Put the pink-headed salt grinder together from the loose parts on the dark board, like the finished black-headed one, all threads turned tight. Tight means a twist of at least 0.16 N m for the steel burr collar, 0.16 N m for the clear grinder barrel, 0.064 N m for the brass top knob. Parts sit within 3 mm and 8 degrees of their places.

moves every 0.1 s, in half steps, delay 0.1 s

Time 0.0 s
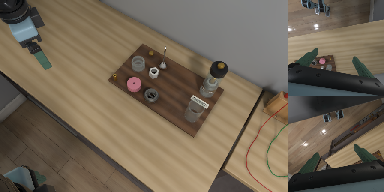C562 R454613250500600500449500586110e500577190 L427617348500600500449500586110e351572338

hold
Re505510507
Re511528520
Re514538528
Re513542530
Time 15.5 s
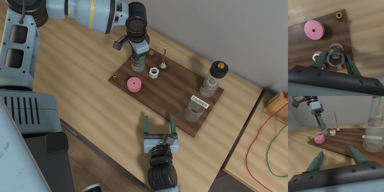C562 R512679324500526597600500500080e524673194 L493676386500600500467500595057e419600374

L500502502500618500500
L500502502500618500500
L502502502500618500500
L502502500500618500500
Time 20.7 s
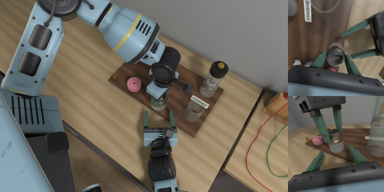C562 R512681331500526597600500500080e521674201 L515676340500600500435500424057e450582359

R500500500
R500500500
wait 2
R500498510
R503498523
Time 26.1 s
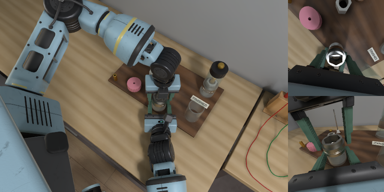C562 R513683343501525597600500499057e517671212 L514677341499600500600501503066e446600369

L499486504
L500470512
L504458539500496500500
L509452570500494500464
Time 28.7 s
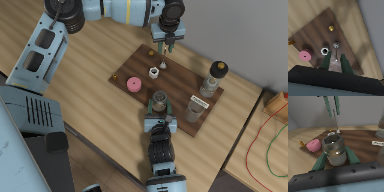C562 R513683343501526597600500499057e517671212 L520665387500600499599500517030e445602370

L500500500
L500500500500500500470
hold
hold
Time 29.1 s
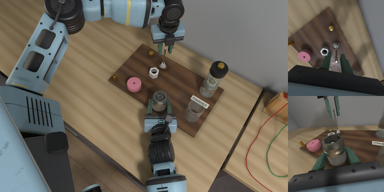C562 R513683343501525597600500499057e517671212 L520666387500600500599500517022e445603370

hold
hold
hold
L500482498
L499460492
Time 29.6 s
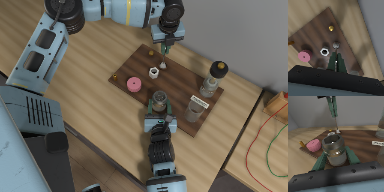C562 R513683343501525597600500499057e517671212 L520666387500600499599500517005e445602370

L496432471500496500500
L494414446502494500500
L492414420502492500500
L489430401500490502500
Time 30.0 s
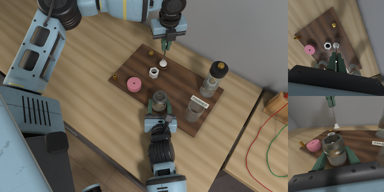C562 R513683343501525597600500499057e517671212 L519653381500600500598500519005e443597369

L487458387498490502500
L487482378498490502500
L488498381500490500500e501484492
L488504393500492500500e509488491
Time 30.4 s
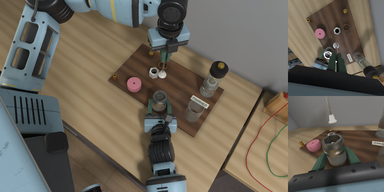C562 R513683343501525597600500499057e517671212 L516642354500600500596500528005e440588367

L491512426
L496516461498498500500
L498514486
hold
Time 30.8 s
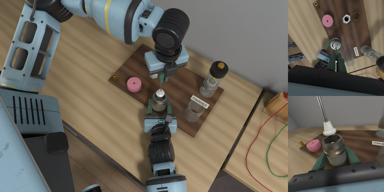C562 R513683343501525597600500499057e517671212 L514644341500600501595500530005e442587366

hold
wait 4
L500502500
L502506498
L502508498
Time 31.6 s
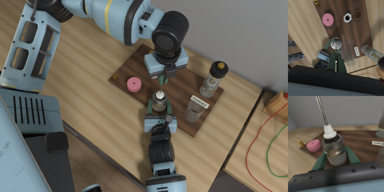C562 R513683343501525597600500499057e517671212 L514645340500600500595500531005e442588366

L500510500
L500510500
L500512500
L500512500
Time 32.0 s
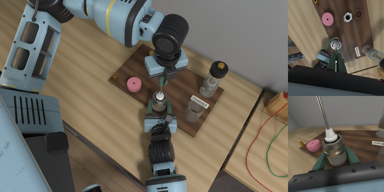C562 R513683343501525597600500499057e517671212 L515647340500600500595500530005e442588366

L500510500
L500510500
L500510500
L500512500
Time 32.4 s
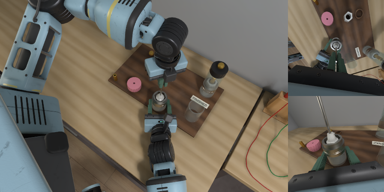C562 R513683343501525597600500499057e517671212 L515650340500600500595500530005e442589366

L500512500
L500510500
hold
hold
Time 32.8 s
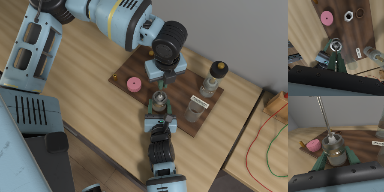C562 R513683343501525597600500499057e517671212 L515652340500600500595500531005e443590367

L500502500500500500520
hold
hold
hold
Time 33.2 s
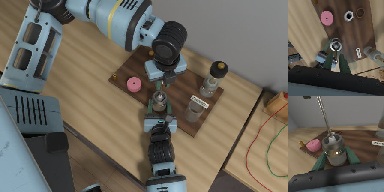C562 R513683343501525597600500499057e517671212 L515652340500600500595500531025e443590367

L500494500
L500480500
L500460502500498500500
L499436508500494502500
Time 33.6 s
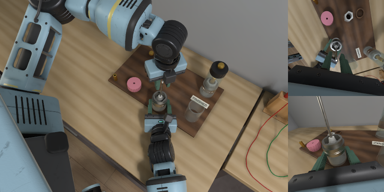C562 R513683343501525597600500499057e517671212 L515649340500600500595500531025e442588366

L499428518504488503527
L497446534506478503500
L494470554510466504500
L490488577513452508500
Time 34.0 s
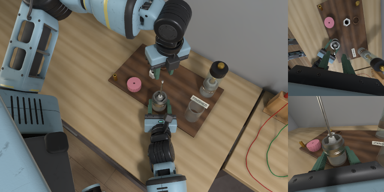C562 R513683343501525597600500499057e517671212 L514637346498600503590500543050e440584364

L490502590515442510500e504504501
L491520584514440512500
L489544567512438514500
L489574557513428518500
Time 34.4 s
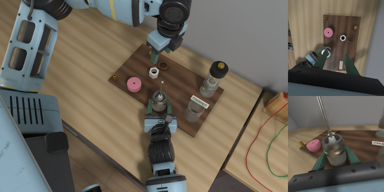C562 R513683343501525597600500499057e517671212 L512638361489599509569501572052e442585364

L489596547511420522500
L490606535506422523500
L491608529505426521500
L492604523503432519500
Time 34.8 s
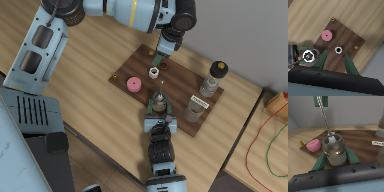C562 R513683343501525597600500499057e517671212 L510660373467594503512501599052e454594364

L495586517499446516500
L496562510498468510500
L500534502500486502500
L500514500
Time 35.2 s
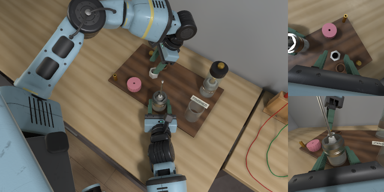C562 R513683343501525597600500499057e517671212 L509675376459591491479501598052e460602363

hold
L500500500500502500500
hold
hold
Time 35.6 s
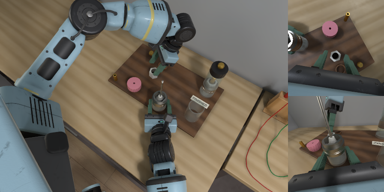C562 R513683343501525597600500499057e517671212 L509677376459591490477500597052e460603363

L500512500
L500526502500502500500
L500534502
L500530500500502500500
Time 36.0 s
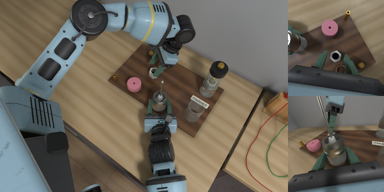C562 R513683343501525597600500499057e517671212 L509680376459591491478500598052e461604363

L500518500
hold
hold
L500500500500500500472
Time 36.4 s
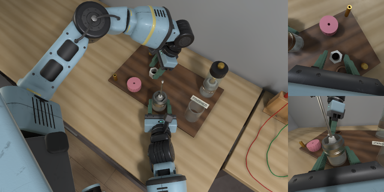C562 R513683343501525597600500499057e517671212 L509684376459591491479500598052e462606363

hold
hold
hold
hold
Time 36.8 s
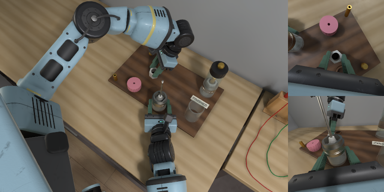C562 R513683343501525597600500499057e517671212 L509684376459591491479500598035e462606363

hold
L500484500
L500460500
L500424500500498500500
L500398498500494500500
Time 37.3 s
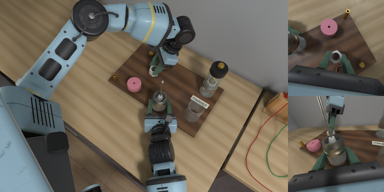C562 R513683343501525597600500499057e517671212 L509678376459591491479500598035e461604363

L501380494500478500500
L502376490500458502500
L504380485500432502500
L506388475500414502500
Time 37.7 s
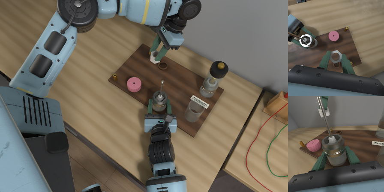C562 R513683343501525597600500499057e517671212 L510649374464591479449500586035e456592362

L507414455500406500500
L511440433500404500500
L514466413500406500500
L516484399498406500500e426462505
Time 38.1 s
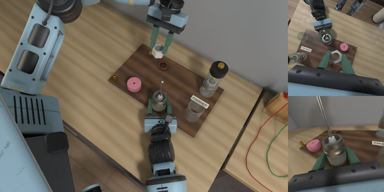C562 R513683343501525597600500499057e517671212 L511635363483591462409500541035e448586362

L516496399498412500500e430478509
L514500409498422500500e441498513
L510514435498446500500e462504510
L506532462500470500500e483508507
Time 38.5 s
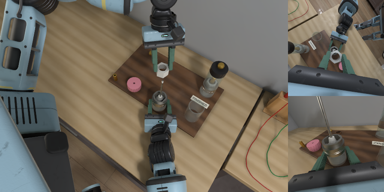C562 R513683343501525597600500499057e517671212 L514634343508591459402500482035e434581364

L504556485500486500500e494514509
L501580496
L500590500
L500590500
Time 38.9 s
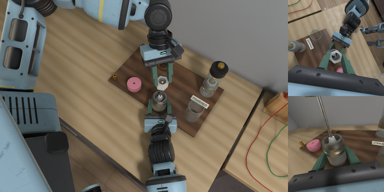C562 R513683343501526597600500499057e517671212 L515651340511591459404499472035e433586367

L500576500
L500556500
L500530502
hold
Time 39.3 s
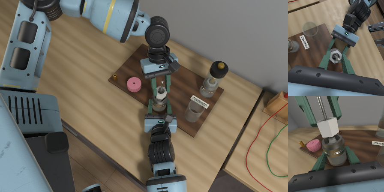C562 R513683343501525597600500499057e517671212 L515663340511591459404500473035e435589369

L500502500
hold
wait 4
L500504498500502500500
L502508498
